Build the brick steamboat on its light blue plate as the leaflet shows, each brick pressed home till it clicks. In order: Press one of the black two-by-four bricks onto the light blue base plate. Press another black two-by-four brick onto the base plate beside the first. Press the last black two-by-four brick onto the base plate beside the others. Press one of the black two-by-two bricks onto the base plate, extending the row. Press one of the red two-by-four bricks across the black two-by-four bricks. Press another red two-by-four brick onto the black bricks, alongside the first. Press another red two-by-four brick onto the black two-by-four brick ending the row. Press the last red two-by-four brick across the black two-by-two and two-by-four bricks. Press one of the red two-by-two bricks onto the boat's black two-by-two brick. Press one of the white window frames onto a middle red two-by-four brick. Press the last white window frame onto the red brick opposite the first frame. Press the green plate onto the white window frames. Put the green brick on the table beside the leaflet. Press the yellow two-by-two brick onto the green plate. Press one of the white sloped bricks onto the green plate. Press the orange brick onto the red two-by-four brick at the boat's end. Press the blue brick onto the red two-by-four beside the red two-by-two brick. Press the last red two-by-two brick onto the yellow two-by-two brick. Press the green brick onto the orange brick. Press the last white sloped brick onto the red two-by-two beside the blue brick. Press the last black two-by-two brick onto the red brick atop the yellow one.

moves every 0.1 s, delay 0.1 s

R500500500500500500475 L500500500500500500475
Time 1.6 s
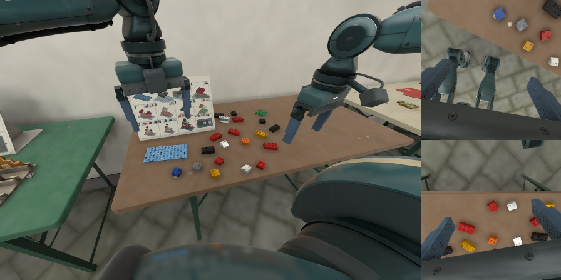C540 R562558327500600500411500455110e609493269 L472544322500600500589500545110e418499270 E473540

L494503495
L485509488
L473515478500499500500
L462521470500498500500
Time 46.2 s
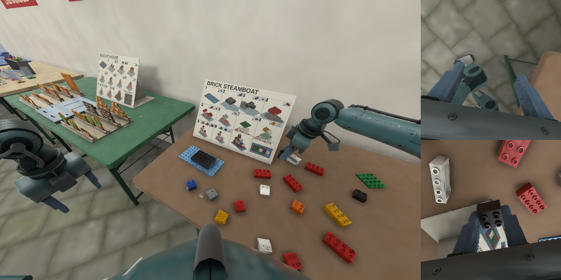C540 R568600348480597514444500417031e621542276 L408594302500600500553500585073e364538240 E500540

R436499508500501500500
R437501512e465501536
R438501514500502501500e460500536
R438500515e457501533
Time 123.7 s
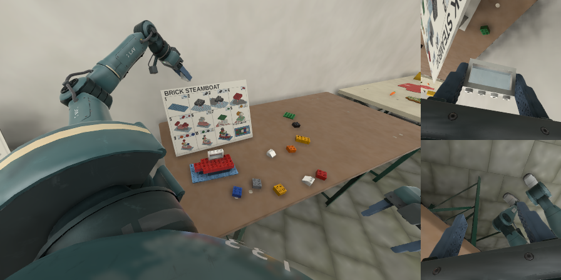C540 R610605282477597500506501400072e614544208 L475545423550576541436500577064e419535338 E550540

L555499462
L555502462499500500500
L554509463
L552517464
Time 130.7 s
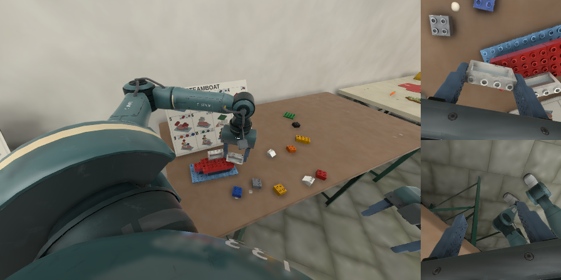C540 R610605282477597500506501400072e614544208 L522597341501600500403501524063e446540351 E550540

L472498497499467500500
L476505499500479500500
L483512500500491500500
L491510500
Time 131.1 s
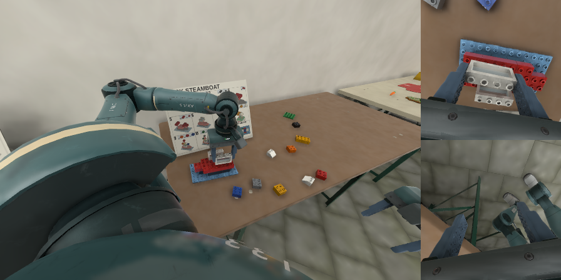C540 R610605282477597500506501400072e614544208 L511597340502600500402502479063e435540348 E550540

L497503500
hold
hold
L499503500
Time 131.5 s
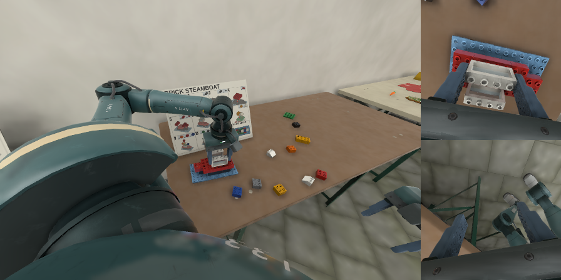C540 R610605282477597500506501400072e614544208 L508600340501600500403501477063e432540346 E550540

L499506500
L499507500
L500506500
L500509500
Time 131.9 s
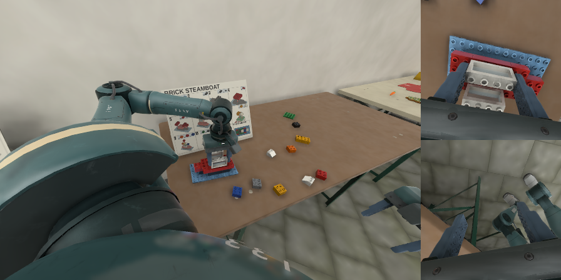C540 R610605282477597500506501400072e614544208 L508602340501600500403501477063e432540346 E550540

L500512500
L500511500
hold
hold
hold
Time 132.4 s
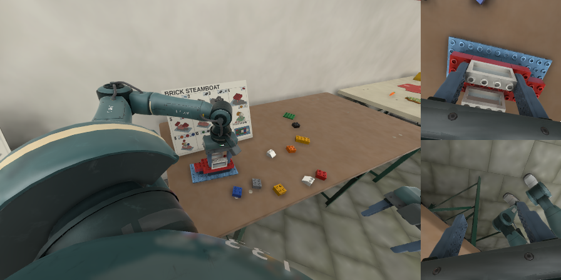C540 R610605283477597500506501400072e614544208 L508603340501600500403501477063e432541347 E550540

L500511500
L500512500499500500500
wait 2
L500514500
L500513500
L500507500
L500501500499500500510
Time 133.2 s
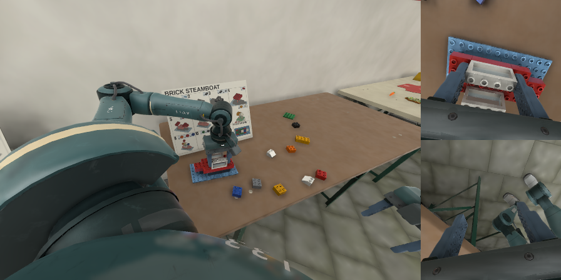C540 R610605283477597500506501400072e614544209 L508603341501600500403501477063e432541347 E550540

L500500500499500500509
hold
hold
hold
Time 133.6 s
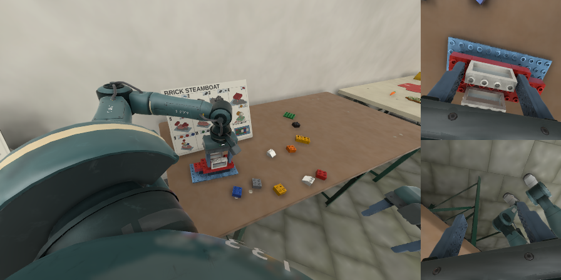C540 R610605282477597500506501400072e614544208 L508603340501600499403501477072e432541346 E550540

hold
R502490497 L500487500
R506481492 L500474500
R516478481 L500470499
R526482469 L500474499
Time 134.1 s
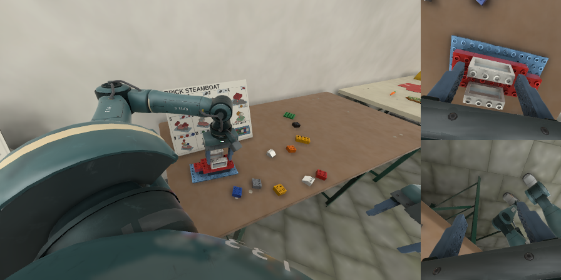C540 R611601281477597500506501400072e615542206 L508598340501600499403501477072e432540346 E550540

R531486463 L500485500
R530488464
R524491472
R516494481e501494486
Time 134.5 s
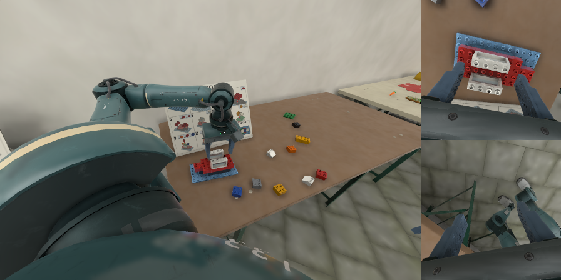C540 R623594267477597500506501400072e617540194 L508590340501600499403501477072e432539346 E550540

R508497490
hold
hold
hold
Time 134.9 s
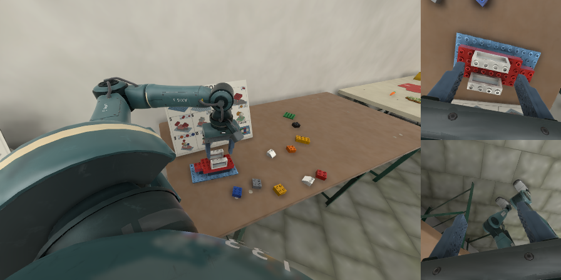C540 R628593261477597500506501400072e617539190 L508591340501600499403501477072e432539346 E550540

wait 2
B500499502
B501497506
B501494510
B501492514
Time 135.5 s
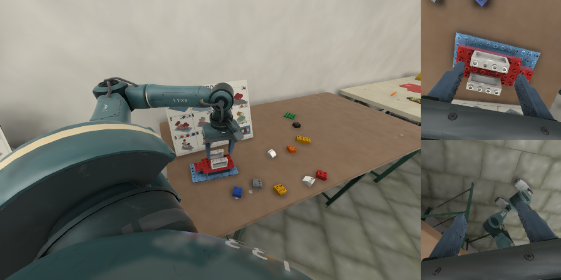C540 R628593261477597500506501400072e617539190 L508591340501600499403501477072e432539346 E550540

B501490519
B502488523
L500500500 B503486527
B503484531
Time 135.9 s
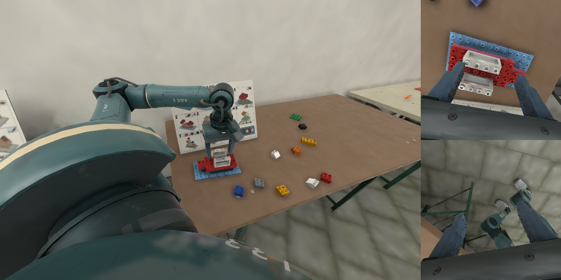C540 R628593261477597499506501400072e617539190 L508591340501600499403501477072e432539346 E550540

B504482535
B504480538
B504478541
B504476545
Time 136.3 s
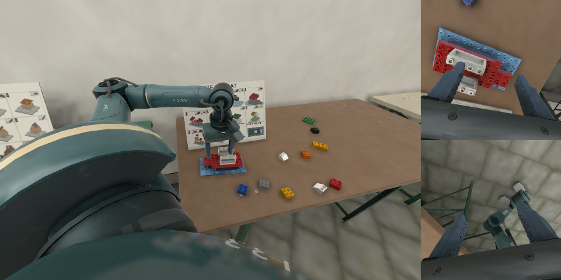C540 R628593261477597499506501400072e617539190 L508591340501600499403501477072e432539346 E550540

B505475549
B506473552
B506471555
B506470558
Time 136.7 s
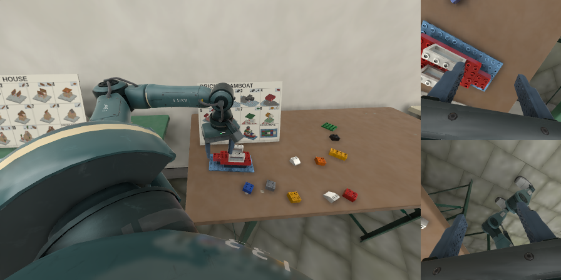C540 R628593261477597499506501400072e617539190 L508591340501600499403501477072e432539346 E550540

B507468561
B507467563
B507466565
B508465568
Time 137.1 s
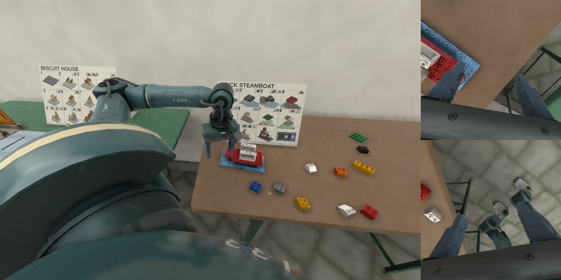C540 R628593261477597499506501400072e617539190 L508591340501600499403501477072e432539346 E550540

B508464570
B508463571
B509462573
B509461575
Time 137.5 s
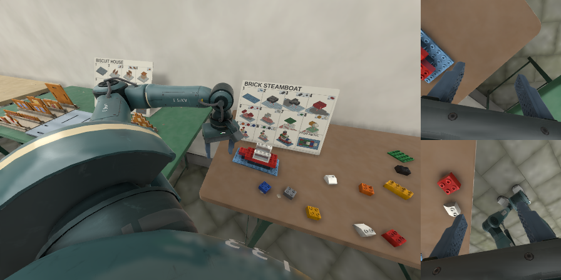C540 R628593261477597499506501400072e617539190 L508591340501600499403501477072e432539346 E550540

B509460577
B509460577
B509460576
B509460577
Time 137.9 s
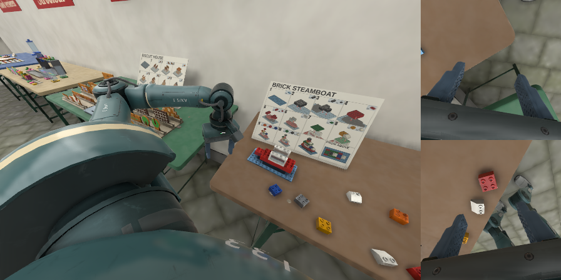C540 R628593261477597499506501400072e617539190 L508591340501600499403501477072e432539346 E550540

B509460578
B509460577
B509460577
B510460577
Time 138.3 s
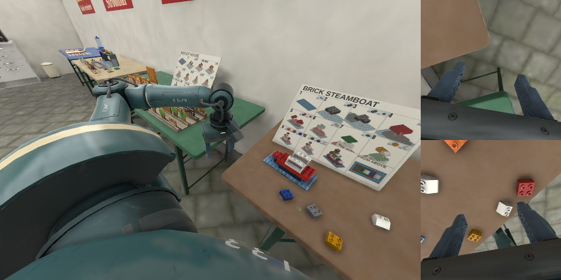C540 R628593261477597499506501400072e617539190 L508591340501600499403501477072e432539346 E550540

B509461576
B509461576
R500500500 B509461575
B508463572
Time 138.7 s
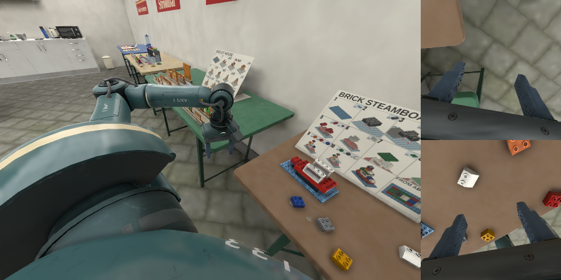C540 R628593261477597499506501400072e617539190 L508591340501600499403501477072e432539346 E550540

B508463571
B508464569
B508465567
B507466565
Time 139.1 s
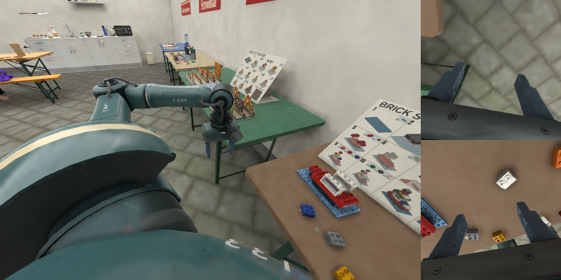C540 R628593261477597499506501400072e617539190 L508591340501600499403501477072e432539346 E550540

B507467563
B507469560
B506471556
B505472554
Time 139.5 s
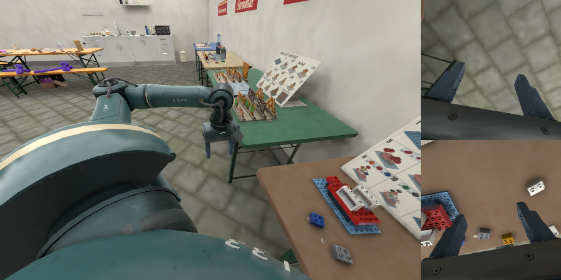C540 R628593261477597499506501400072e617539190 L508591340501600499403501477072e432539346 E550540

B505473551
B505475547
B505477544
B504479541
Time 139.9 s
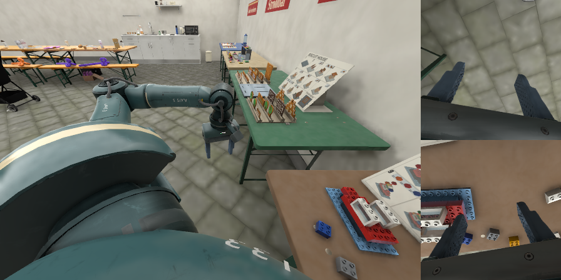C540 R628593261477597499506501400072e617539190 L508591340501600499403501477072e432539346 E550540

B504481537
B503483533
B503485529
B502487525
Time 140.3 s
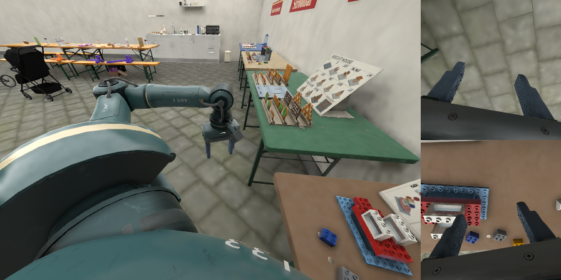C540 R628593261477597499506501400072e617539190 L508591340501600499403501477072e432539346 E550540

B502489521
B502491517
B501493513
B500495509
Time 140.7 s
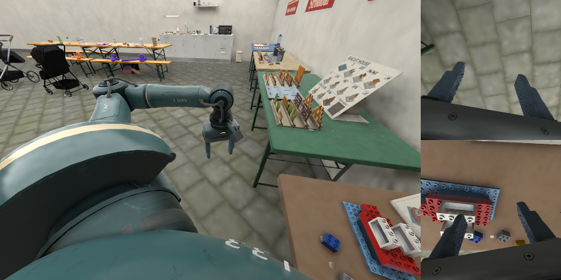C540 R628593261477597499506501400072e617539190 L508591340501600499403501477072e432539346 E550540

hold
hold
hold
hold
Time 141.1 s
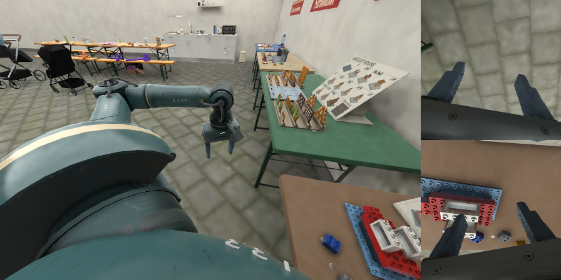C540 R628593261477597499506501400072e617539190 L508591340501600499403501477072e432539346 E550540

hold
E493500
E473500
E444500
E412500
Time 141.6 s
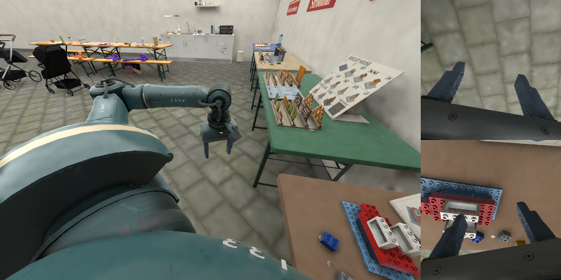C540 R627593265477597499509501400072e618539194 L504591340501600499403501474072e428539344 E548540

E383500
E361500
E347500
E341500
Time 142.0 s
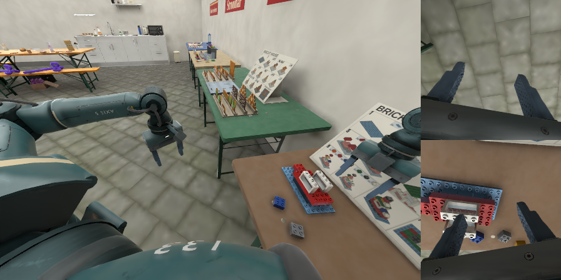C540 R599593317480597489551501414072e621539248 L456591332501600500424501435072e386539303 E522540

E346500
E360500
E382500
E410500
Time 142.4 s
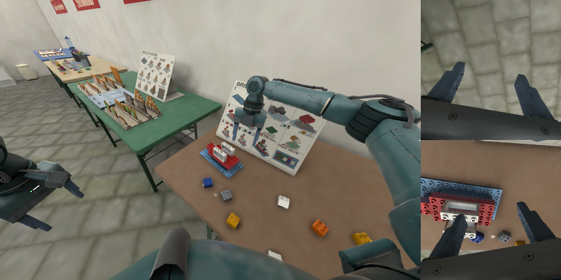C540 R523593360491597479593501464072e583539320 L401591284501600501480501402072e364539218 E484540

E444500
hold
hold
hold
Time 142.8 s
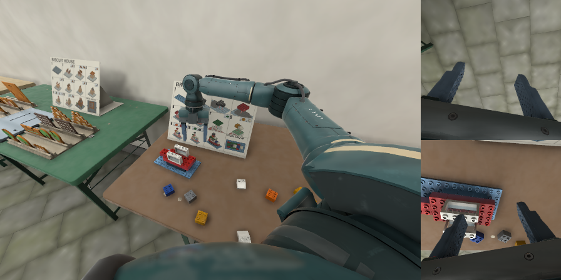C540 R481593362498597477600501494072e551539342 L389591252501600501511501401072e374539177 E466540

hold
hold
hold
R512498498500501500513
R527498496500503500500
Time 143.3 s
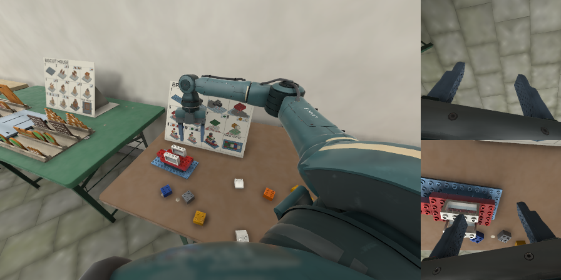C540 R480593361498597477600501496072e550539343 L389591251501600501512501401072e375539175 E466540

R544500494501509500500
R556505492501517500500
R560507492502527499500
R561507492502535499500
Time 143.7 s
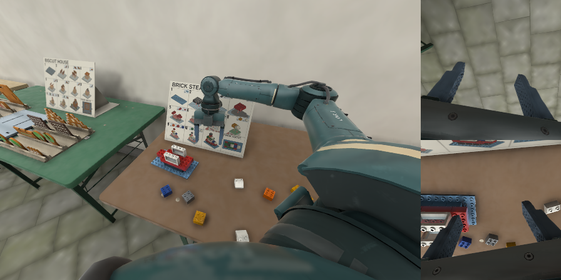C540 R500593358494598479597501477085e568539339 L389591251501600501512501401072e375539175 E466540

R559506492502538498500
R557506493502539498500
R557506493502540497500
R557506493501539497500
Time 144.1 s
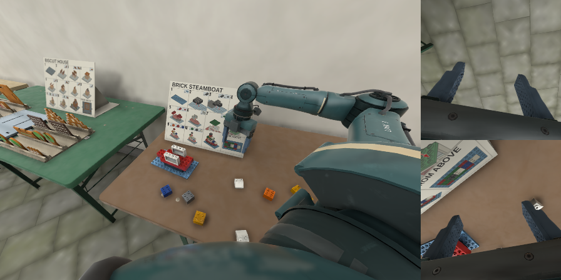C540 R525596355487599489569501428085e594539324 L389591251501600501512501401072e375539175 E466540

R557506494500539497500
R557506495500539497500
R558507496500539497500e526497456
R559507497500539497500e521499458
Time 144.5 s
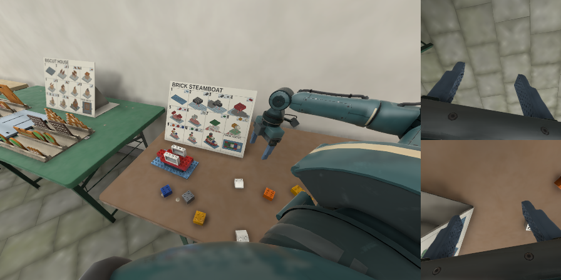C540 R550598352487599498518500402085e610536304 L389591251501600501512501401072e375539175 E466540

R559506499500539497500e516499461
R559506500499539496500e511496468
R559506502498539496500e508497474
R559506504498539497500e505496480
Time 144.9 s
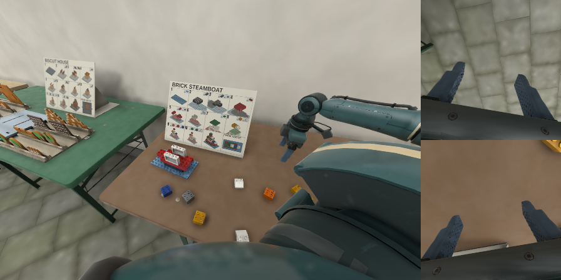C540 R576601352493600503460500408085e617535287 L389591251501600501512501401072e375539175 E466540

R558506505498539498500e503498487
R559506506497539498500e502499491
R560506508497537498500e500499499
R562507508497535498500e499500504
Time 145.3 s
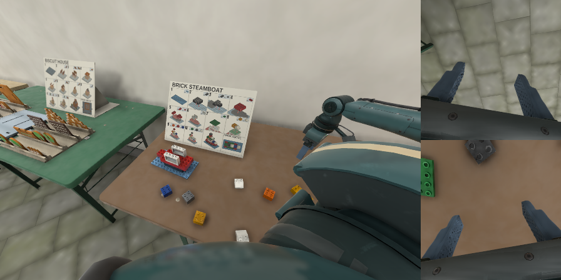C540 R601604354498600502416499446085e619535281 L389591251501600501512501401072e375538175 E466540

R562506509498527499500e499503506
R559507508499517500500
R544511506500508499500
R526515504
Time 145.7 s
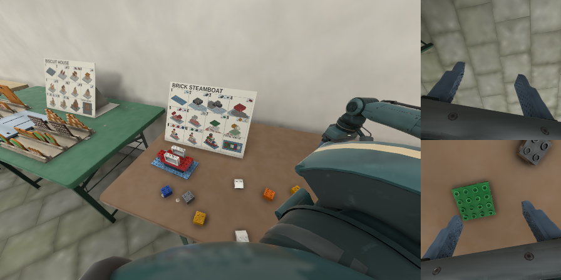C540 R627607357499600500402499478085e618536284 L389591251501600501512501401072e375539175 E466540

R511510503
hold
hold
R499500500500500500500
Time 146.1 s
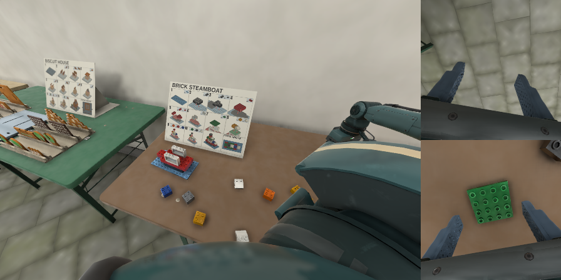C540 R632611358500600500402500479085e617537286 L389591251501600501512501401072e375539175 E466540

R499502500
R499510500
R499518499
R500521500
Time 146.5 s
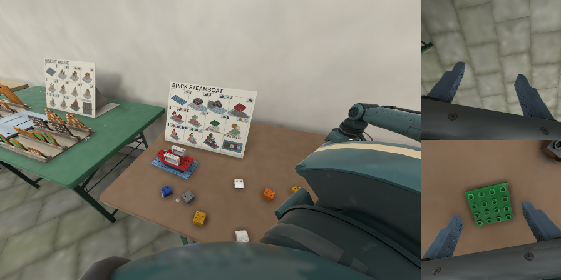C540 R631614358500600500402500479085e617537287 L389591251501600501512501401072e375539175 E466540

R500518500
R499510500
hold
R500500500
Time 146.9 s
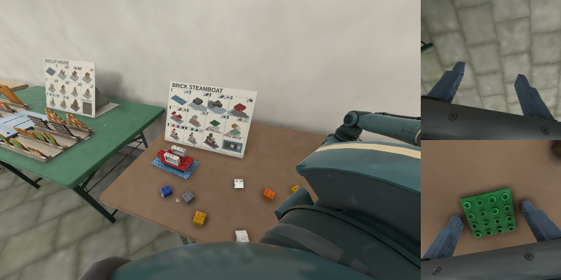C540 R631620358500600500402500479085e617538289 L389591251501600501512501401072e375539175 E466540

R500500500500500500467
hold
hold
hold
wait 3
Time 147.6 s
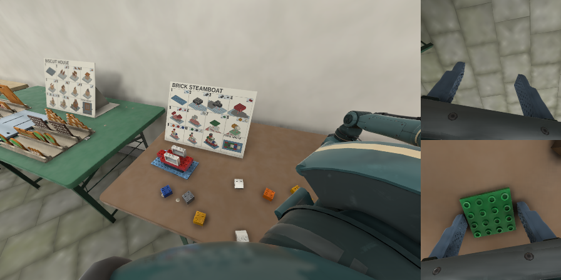C540 R631620358500600500402500479068e617538289 L389591251501600501512501401072e375539175 E466540

hold
hold
hold
R491491500
R479483499
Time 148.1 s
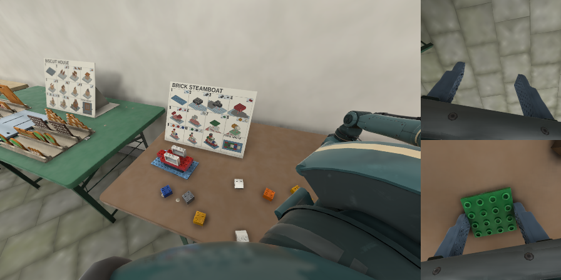C540 R631619358500600500402500479063e617538289 L389591251501600501512501401072e375539175 E466540

R459483498500501500500
R443488498500503500500e502499493
R435490498499505500500
R433490498499507501500
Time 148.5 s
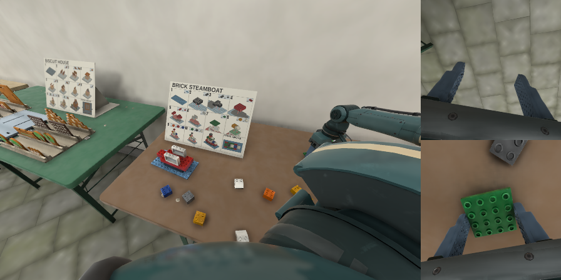C540 R611613357501600501402501482063e618536285 L389591251501600501512501401072e375538175 E466540

R433491497499508501500
R432491497500510501500
R432490498500510500500
R433490498500510500500
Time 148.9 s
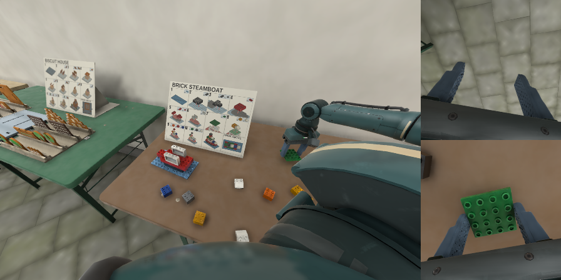C540 R582608356500600500400500495063e616535290 L389591251501600501512501401072e375539175 E466540

R433491498500510501500
R433491498500510501500
R432491498499510500500
R432491498500510500500
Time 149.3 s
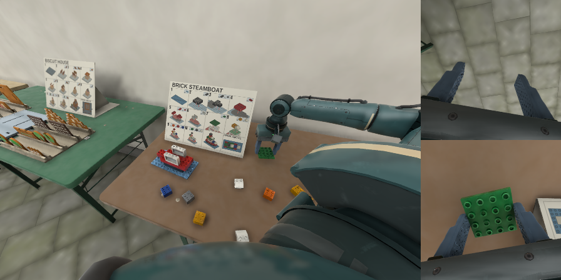C540 R553604356500600501400500509063e610537304 L389591251501600501512501401072e375539175 E466540

R433490498500510501500
R434490498500510501500e461504542
R433490498500510501500e455501541
R433490498500510500500e450499538
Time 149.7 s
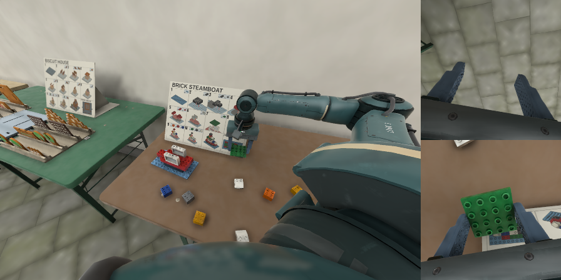C540 R524600355500600500403500523063e596539322 L389591251501600501512501401072e375539175 E466540

R433490497500510500500
R432490498500510501500
R433491498500509501500
R432491498500508501500
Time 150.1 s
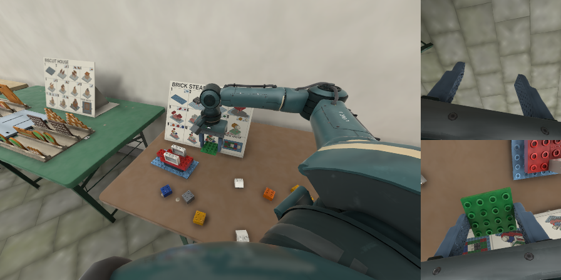C540 R495596354500600500407500537063e573539337 L389590251501600501512501401072e375539175 E466540

R434491498501506500500e438494513
R438492497501503500500
R454501498500501501500
R472510499
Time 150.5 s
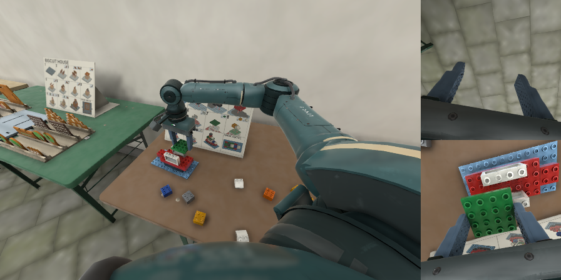C540 R468593353500600501410500544063e546537343 L389591251501600501512501401072e375539175 E466540

R488509501
R497503501
hold
hold
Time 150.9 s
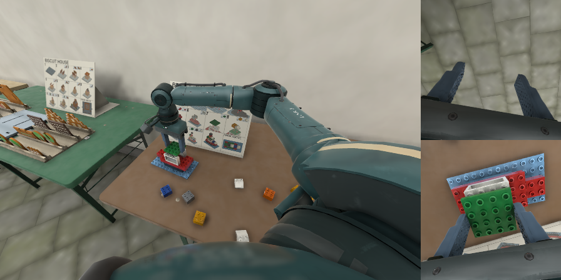C540 R463596353499600500410499544063e538539343 L389591251501600501512501401072e375539175 E466540

R499503499
R498505498501499499500
R498504498
R499503499
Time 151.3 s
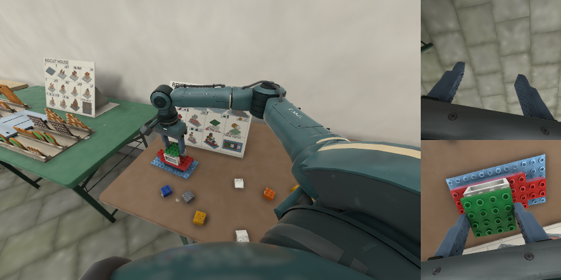C540 R463597352500600501410500543063e538539343 L389591251501600501512501401072e375539175 E466540

R500504500
R500505500
R500510500
R500516500
